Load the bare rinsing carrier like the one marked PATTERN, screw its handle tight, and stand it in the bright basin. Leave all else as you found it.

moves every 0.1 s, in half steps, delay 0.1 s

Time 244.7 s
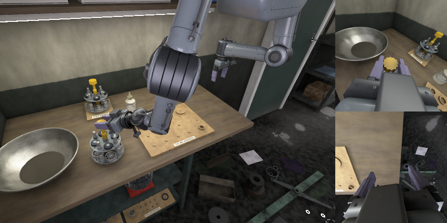C536 R590630526500600500576500565094e632565459 L435624396412537531533500595048e508537335

hold
hold
L500500500501494499500
L500502500503480494500
L497504500505470491500
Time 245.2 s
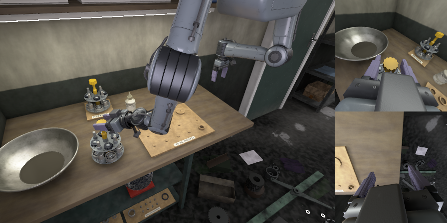C536 R590631526500600500576500565094e632565459 L435624396412537529531499595057e508538335

L497504500508466488500
L497506497508466486500
L497504497508466486500
L499504499509466484500
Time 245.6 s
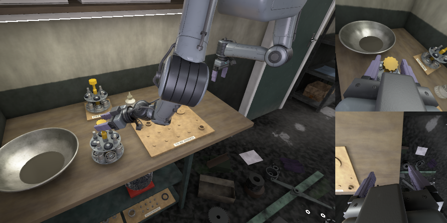C536 R590631526500600500576500565094e632565459 L435625396411544509507492599057e513543338

L500504497509468481500
L498504496509470481500e503512514
L497504497511472480500
L499506499511472477500
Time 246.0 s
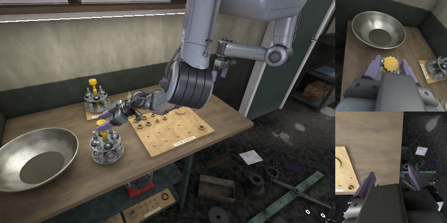C536 R590630526500600500576500565094e632565459 L434626395417556491480486597057e516547342

L501506499512472476500
L501506499512474476500
L501506499513476474500
L500504500515478473500
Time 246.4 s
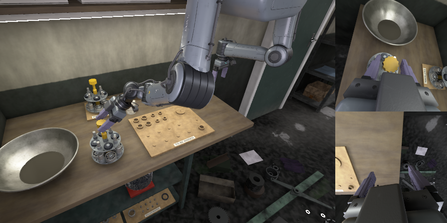C536 R590630526500600500576500565094e632565459 L434627395432571481458483589057e518549344

L501504499515480473500
L503506500515480473500
L504506501515482470500
L504506501515484470500
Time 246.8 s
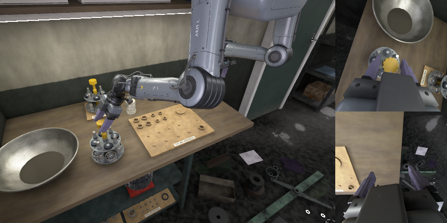C536 R590631526500600500576500565094e632565459 L435629395451585480440484579057e527554351

L503506500516486468500
L504506501516488468500
L504504504518488470500
L504504501516488468500
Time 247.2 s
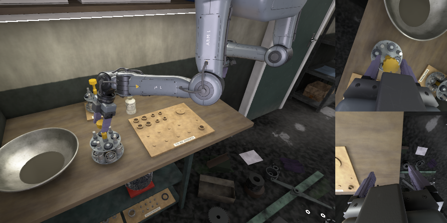C536 R590630526500600500576500565094e632565459 L436630395475596488429491570057e535564375

L506504503516490468500
L504502501515494473500
L503500500508498486500
L500500500
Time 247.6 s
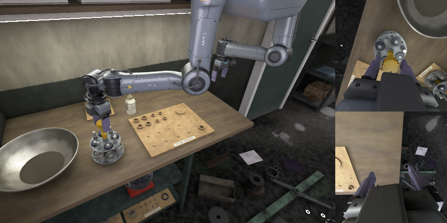C536 R590630526500600500576500565094e632565459 L437631396498600500423499564057e528567396

hold
hold
L497498497
L498498496500492500492
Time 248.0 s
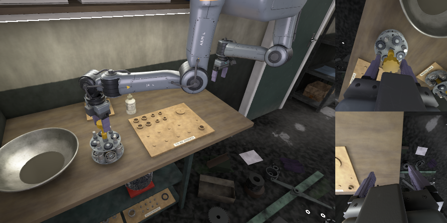C536 R590630526500600500576500565094e632565459 L437631396500600500423500564057e527567397

L499498499500458500500
L500500500500422500500
L500500500499408499500
L500500500499404499500
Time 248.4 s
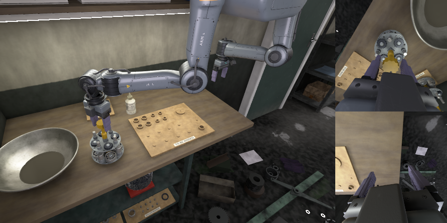C536 R590630526500600500576500565094e632565459 L437630395500600500407500537057e527567397

L500500500499404501500
L500500500499406501500
L500500500500404500500
L500500500500404500500
